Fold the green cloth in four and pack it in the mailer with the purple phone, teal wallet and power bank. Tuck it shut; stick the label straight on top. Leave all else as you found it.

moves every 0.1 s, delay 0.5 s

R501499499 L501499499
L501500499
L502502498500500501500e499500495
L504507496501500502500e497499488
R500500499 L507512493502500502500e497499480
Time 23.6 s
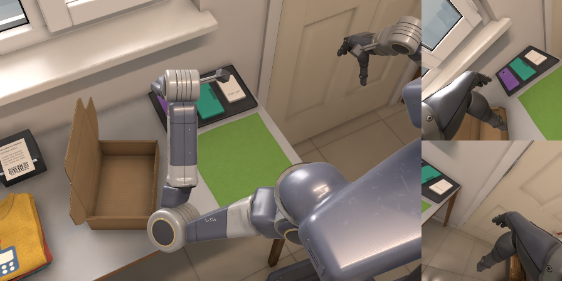C555 R595735476500600500466500594096t515488623i521606624m504606625r487607622l472604602e671724440 L477728436500600500535500406096t515512623i521394624m504394625r487393622l472396602e478730356

L512517490501500502500e497498475
L517521487501501501500e498497471
L521524485501501499500e499498468
L524526484501502497500e500498468
L526524483501502495500e502498471
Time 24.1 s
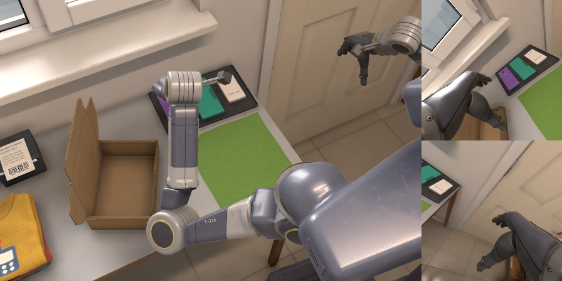C555 R595734476500600500466500594096t515488623i521606624m504606625r487607622l472604602e671724440 L478730436499600500535501406096t515512623i521394624m504394625r487393622l472396602e478730353

L525520484501502494500e503498476
L521515487500501495500e503498482
L513509492500501497500e501498490
L506503496
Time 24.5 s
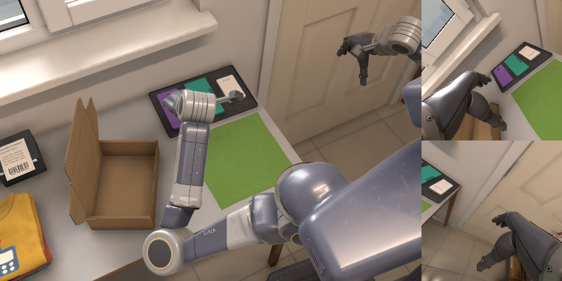C555 R595734476500600500466500594096t515488623i521606624m504606625r487607622l472604602e671724440 L484739431497600502534503406096t515512623i521394624m504394625r487393622l472396602e477729340

hold
hold
hold
hold
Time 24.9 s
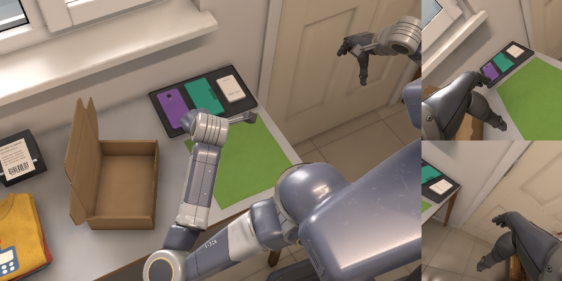C555 R595734476500600500466500594096t515488623i521606624m504606625r487607622l472604602e671724440 L495749425505600503531501405096t515512623i521394624m504394625r487393622l472396602e479728329

hold
L501499499
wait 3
R499500499
R493501498500499501500
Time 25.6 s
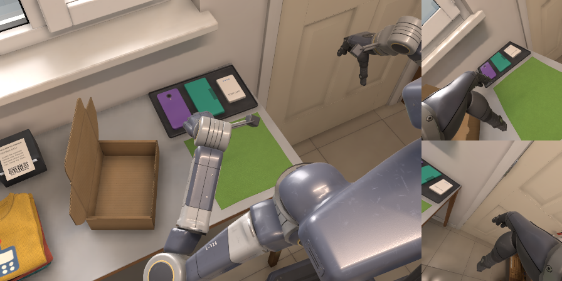C555 R595734476500600500466500594096t515488623i521606624m504606625r487607622l472604602e671724440 L497750424506600503531501405096t515512623i521394624m504394625r487393622l472396602e479728328

R483502496500498501500e486505504
R473503494500498502500e477508506
R464506491500497502500e470509507
R457508487500496502500e464512506
R453509482500495503500e460513503
R450511476500495503500e458514499
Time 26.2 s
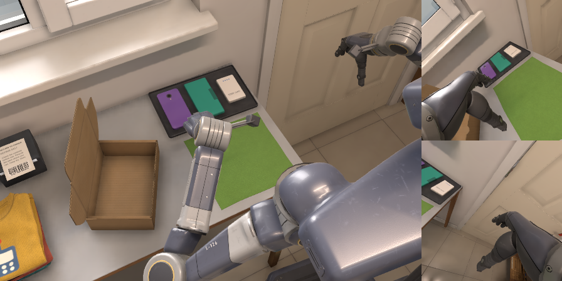C555 R593735476499600500465500594096t515488623i521606624m504606625r487607622l472604602e670724440 L497749424506600503531501405096t515512623i521394624m504394625r487393622l472396602e479728328

R450512472500495502500e457514496
R453513468500495502500e458514493
R457514466499495501500e462513490
R463514467499496501500e467512488
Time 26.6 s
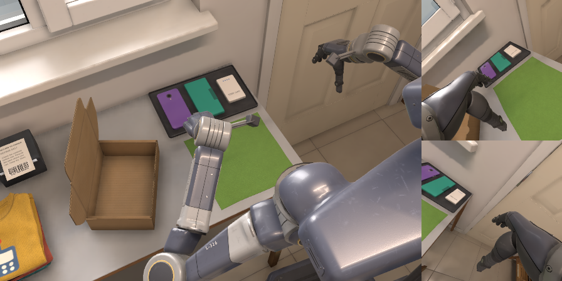C555 R575738471496600499460499591096t515488623i521606624m504606625r487607622l472604602e657728443 L497750424506600503531501405096t515512623i521394624m504394625r487393622l472396602e479728328

R470512470500496501500e473510488
R478510474500496500500e480508489
R486507480e486506491
R493504489500499501500
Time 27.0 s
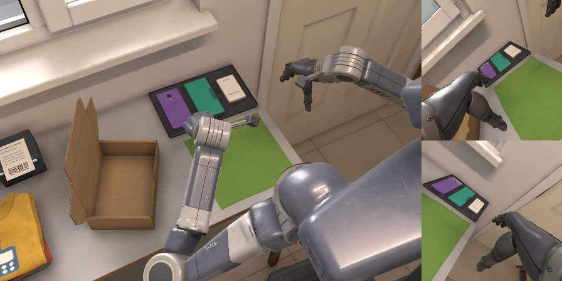C555 R554744458494600498453499588096t515488623i521606624m504606625r487607622l472604602e638734442 L496750424506600503531501405096t515512623i521394624m504394625r487393622l472396602e479728328

R498501496
hold
hold
hold
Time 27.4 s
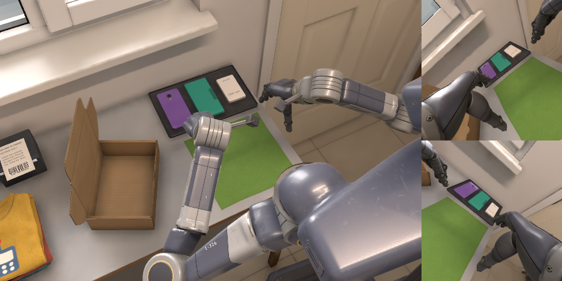C555 R541749446494600497447500585096t515488623i521606624m504606625r487607622l472604602e625738436 L496749424506600503531501405096t515512623i521394624m504394625r487393622l472396602e479728328

hold
R502499499
R503498499
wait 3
R501507499t500508501i500492501m500492500r500492500l500494503 L501507499t500492501i500508501m500508500r500508500l500506503
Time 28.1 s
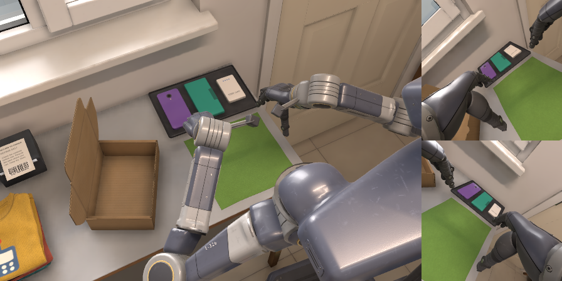C555 R539750444494600497447499585096t515488623i521606624m504606625r487607622l472604602e624739435 L496750424506600503531501405096t515512623i521394624m504394625r487393622l472396602e479728328

R501516499t500512501i500488501m500488500r500488500l500491505 L502516499t500489501i500512501m500512500r500512500l500509505
R501523499t500512501i500487501m500488500r500488500 L502523499t500488501i500513501m500512500r500512500
R501528499t500512500i500489500m500488500r500488500l501494503 L501527499t500488500i500511500m500512500r500512500l501506503
R501531500i500494500m500493500r500494500l501493503 L501530499500500499500t500494500i500501500m500503500r500506500l501505502
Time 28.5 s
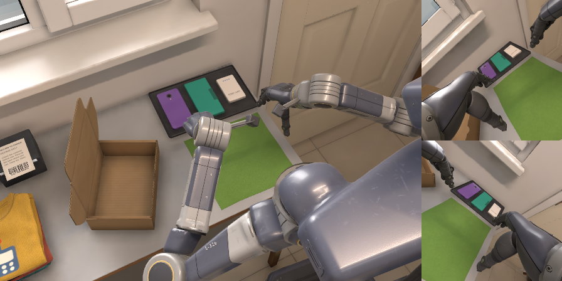C555 R540749444493600497447499585096t515488623i521606624m504606625r487607622l472604602e624739435 L496750424506600503531501405096t515512623i521394624m504394625r487393622l472396602e479728328

R501531500t500511500i500495500m500497500r500494500l501494502 L502531499t500488500i500505500m500503500r500506500l501507502e512511492
R501527499t500503500m500497500l500498501 L502527500t500496500i500502500m500503500l500502501e509508494
R502522499t500509500i500496500m500497500r500496500l500496501 L501522500t500496500i500504500m500505500r500505500l500505501
R502516499t501523497i500487499m500492499r500497500 L501516499i500504500m500505500r500503500
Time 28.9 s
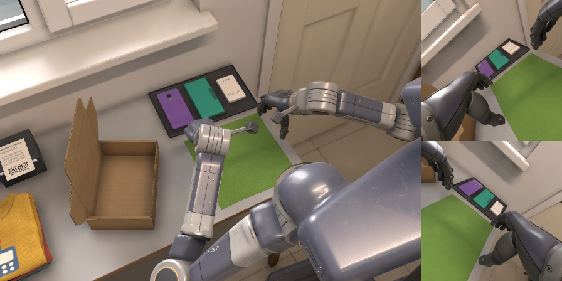C555 R540757444494600497447499585079t515500624i521593626m504594625r488595622l472596607e626742432 L497758424506600503531501405079t515500624i521407626m504406625r488405622l472404607e482732325

R501511500t500502500i500499500m500499500e503501499 L501510499t500491500i500504500m500502500
R501505500t500493500i500501500m500499500 L501505499t501476497i500511499m500505499
Lt500501500i500501500m500501500
Ri500502500 Li500498500m500501500
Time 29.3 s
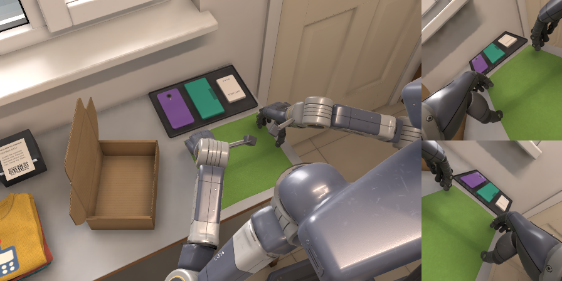C555 R540770444494600497447499585063t515509624i521587626m504588625r488588622l473591609e630748427 L497770424507600503531501405064t515491624i521412626m504411625r488412622l473409609e487737322

Rt500498500 Lt499515501
hold
R501501499 L501501499
R501507499 L502506499
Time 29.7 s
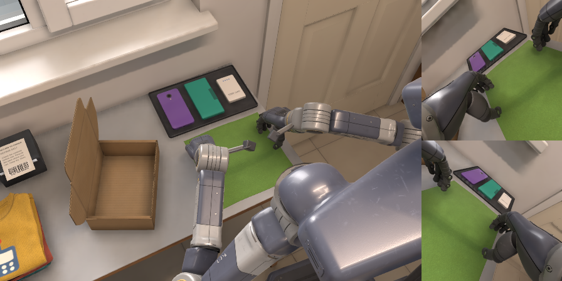C555 R540775444494600497447499585056t515514624i521583626m504585625r488585622l473587610e632749426 L497775423507600503531501405044t516477624i521420625m504416625r488415622l473413609e490739320

R502512499 L502511498500499501500
R502513499 L502512498
R501511499 L501511499500500500500
R501509499 L501510500
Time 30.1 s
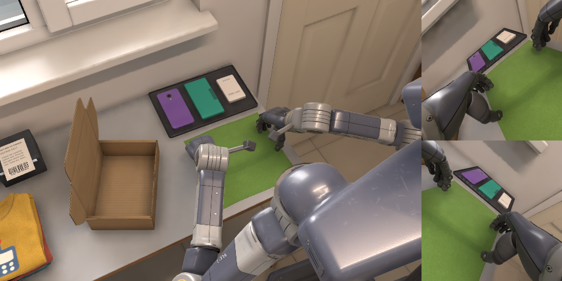C555 R540775444493600497447499585060t515509624i521584626m504585625r488585622l473587610e632749426 L497775423507600503531501405059t515490624i521416625m504416625r488415622l473413609e490739320

R501507500 L501507500
R502505499500500499500
hold
R501505500 Lm500499501
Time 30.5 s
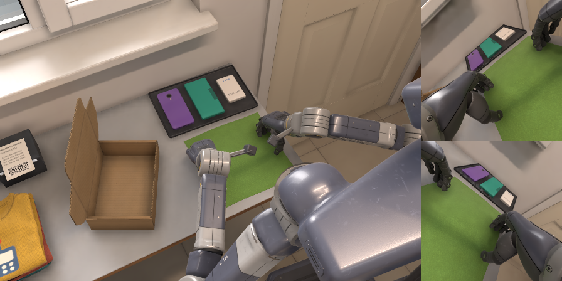C555 R540780443494600497447499585060t515509624i521584626m504585625r488585622l473587610e633751424 L497780423507600503531501405060t515491624i521416625m504416625r488415622l473413609e492741319

Rm500499501 L501504499t501500500
hold
R501503499 L501503499
R501502499t499505500i500495500m500495501r500495500l500497500 L501502499t500494500i500505500m500504500r500505500l500504500
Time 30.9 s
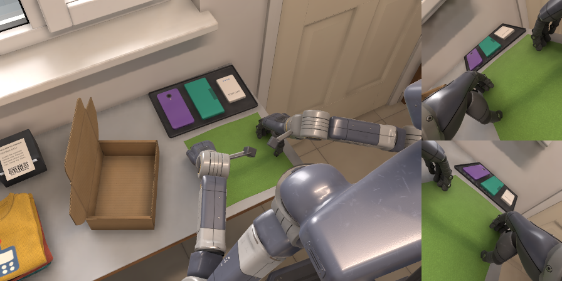C555 R540781443494600498447499585060t515510624i521584626m504585625r488585622l473587610e634751423 L497781423506600503531501405060t515491624i521416625m504416625r488415622l473413609e493741319

Lm500505500
Rt500505500r500495500l500497499 Li500505500r500505500l500504500
Rt500505500i500495500m500495500r500495500l500497499 Lt500495500i500505500m500505500r500505500l500504500
Ri500495500m500495500r500495500l500497500 Lt500495500i500505500m500505500r500505500l500504500
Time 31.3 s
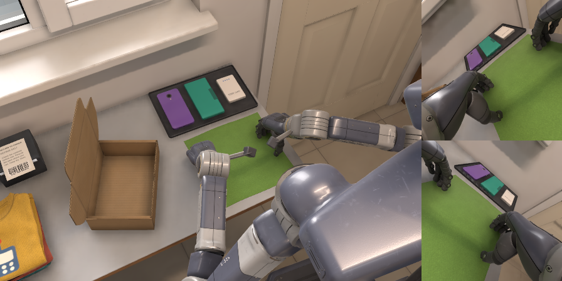C555 R540781444494600498447499585060t516509624i521584626m504584625r488585622l473587610e634751423 L497781423506600503531501405060t515491624i521416625m504416625r488415622l473413609e493741319

Rt500504500i500495500r500495500l500495500 Li500505500r500505500l500504500
Rt500504500i500494500m500495500r500495500l500494500 Lt500495500i500505500m500504500r500505500l500504500
Rt500504500i500494500m500495500r500495500l500496500 Li500505500m500504500r500505500l500504500
Rt500504500i500494500r500495500l500495500 Lt500495500i500505500m500504500r500505500l500504500
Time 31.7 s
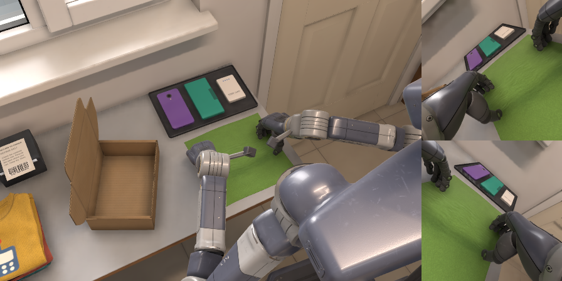C555 R540781444494600498447499585053t515513624i521579626m504581625r488580622l473583609e633751423 L497781423506600503531501405053t515488624i521421625m504420625r488420622l473418609e493741319

Rt500505500i500494500m499496500r500495500l500495500 Lt501495500i500506500m500504501r500505500l500504500
Ri500494500m499496501r500495500 Lt501495500i500506500m500504501r500505500l500504500
Rt500505500i500494500m500496501r500495500l500495500 Lt500495500i500506500m500504500r500505500l500504500
Rt500505500i500494500m500496501r500495500l500495500 Lt500495500i500506500m500505500r500505500l500504500
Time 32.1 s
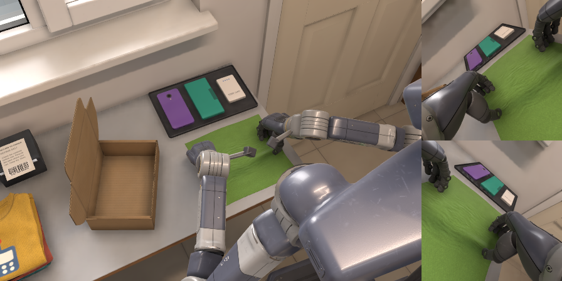C555 R540781443494600498447499585044t515516624i521573626m504576625r488574622l473577609e634751423 L497781423507600503531501405045t515486624i521427626m504424625r488426622l473423609e493741319

Rt500505500i500494500m500495500r500495500l500495500 Lt500495500i500506500m500505500r500505500l500505500
R502503499t500505500i500494500m500495500r500495500l500495500 Lt500494500i500506500r500505500l500505500
Rt500506500i500494500m500495500r500495500l500495500 Lt500494500i500506500m499504500r500505500l500505500
Rt500506500i500494500m500495500r500495500l500495500 Lt500494500i500506500m499504500r500505500l500505500
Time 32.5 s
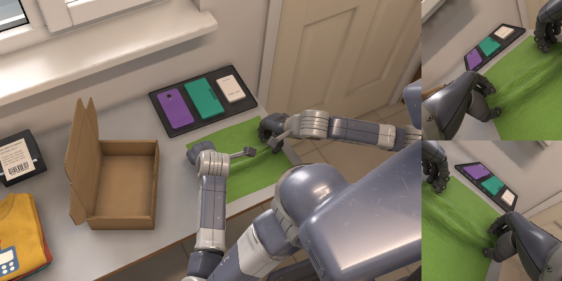C555 R540781443494600497447499585035t515519624i521565626m504572625r488568622l473572609e633751423 L497781423507600503531501405036t515482624i521434626m504429625r488432622l473428609e492741319

Rt500506500i500493500r500495500l500495500 Lt500493500i500507500m500504501r500505500l500505500
Rt500507500i500493499m500496500r500495500l500495500 Lt500493499i500507499m500505500r500505500l500505500
Rt500507499i500493498m500496500r500495500l500495500 Lt500492500i500507499m500505500r500505500l500506500
Rt500508499i500494498m500496500r500494500l500495500 Lt500493500i500506498m500505500r500505500l500506500
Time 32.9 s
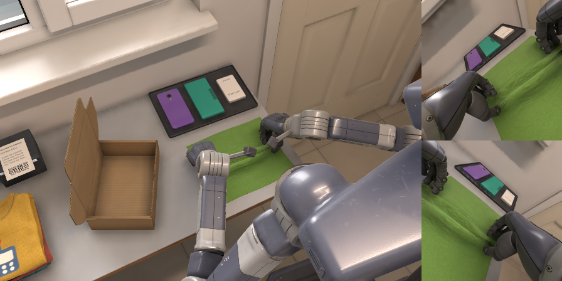C555 R540781443494600497447499585025t515523625i521558626m504567625r488562622l472566609e634751423 L497781423507600503531501405027t515479625i521441626m505434625r488438622l472434609e492741319

Rt500502499m500496500r500494500l500495500 Lt500494500m500504500r500505500l500506500
Rm500496500r500494500l500495500 Lt500493499m500505500r500506500l500506500
Rm500496500l500495500 Lt500492499m500505500r500505500l500506500
Rm499496500l500495500 Lm500505500
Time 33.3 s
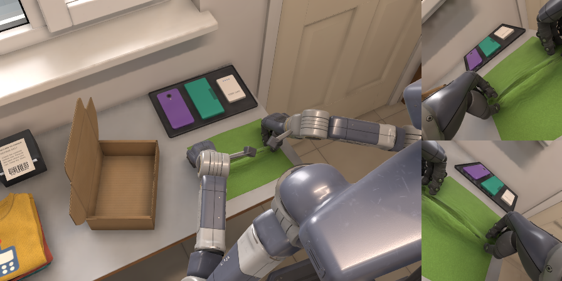C555 R540781443494600497447499585014t515528625i521551626m504562625r488556622l472559609e633751423 L497781423507600503531501405015t515473624i521448626m504439625r488444622l472440609e492741319

Rt500503500m499496501 Lt500493500m500505500
Ri500501501m500496501 Lt500498500m500503500
Rm500496501 L500503499t501486496i499504499m500503499
Rm500495500 Lt503473489i498511495m500507496
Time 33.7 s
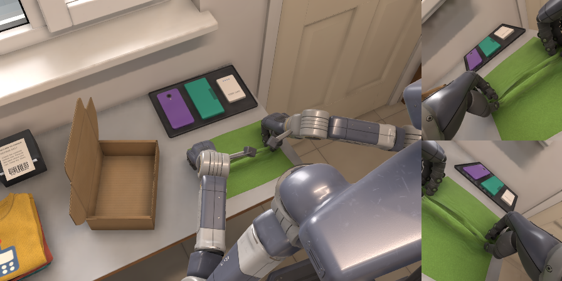C555 R540781443494600497447499585010t515528625i521549625m505557625r488549622l472553609e633751423 L497781423507600503531501405006t515469625i521452624m504444625r488450622l472447610e492741319

Rm500495500 Lt505462481i498518491m501510494
Rt501515497i499493498m500498499 Lm501510495
Rt503528491i498487494m501496497
Rt504538483i497481490m501493495
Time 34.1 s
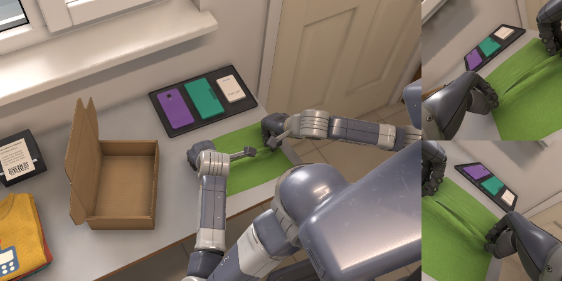C555 R540781443494600497447499585007t515529625i521549625m504552625r488547622l472549609e633751423 L497781423507600503531501405002t515466625i521452625m504447626r488453622l472451610e493741319

hold
Rt504536483
Lm500510495
hold
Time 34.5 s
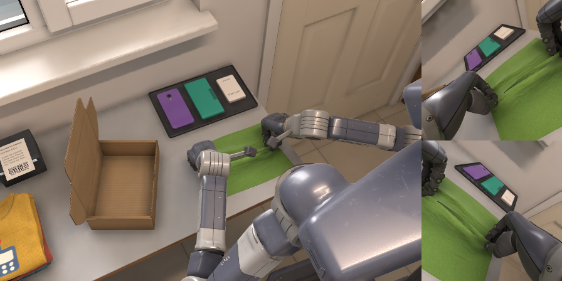C555 R540781443494600497447499585001t515532625i521547625m504548625r488547622l472549609e633751423 L498781423507600503531501405000t515463624i520451625m505448625r488453622l472451610e493741319

hold
R501493500 L500493499
R501483500499500499500 L500483499499500500500
R501473500m499491495 L500473499498500500500
R501466500499500500500e491486516 L500466499i498520490e482486511
R502463499498500499500 L501463500498500499500
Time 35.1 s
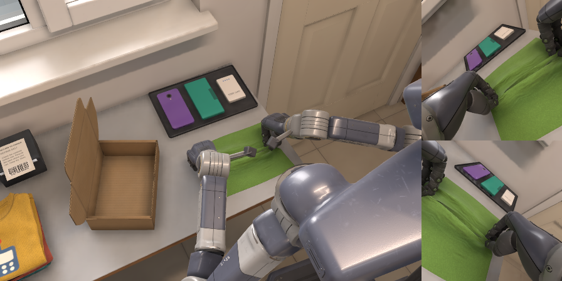C555 R540781443494600497447499585000t515535624i522549625m505549625r488547622l472549609e634751423 L498781423507600503531501405000t516463624i521451625m505448625r488453622l472451610e493741319

R501462499m502491496 L501462500
R501463500498499499500t504535483 L501463500498500500500
R501466499497499498500 L501466499497500499500
R502476497495500497500 L502476497495501498500
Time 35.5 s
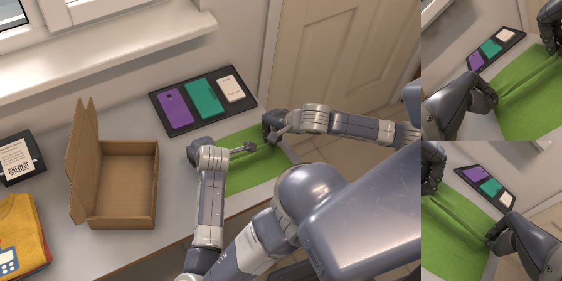C555 R540774444495600496447500585000t515535624i522549625m505549625r488547622l472549609e631750425 L497774423507600502531499405000t516462624i521451625m505450624r488453622l472451610e490739321

R503488495493500496500 L503488495492501498500
R502504498494499496500 L502504497493500498500e493491509
R501518502497499497500 L500517501496500499500
R499523505498500499500 L499523505498500499500
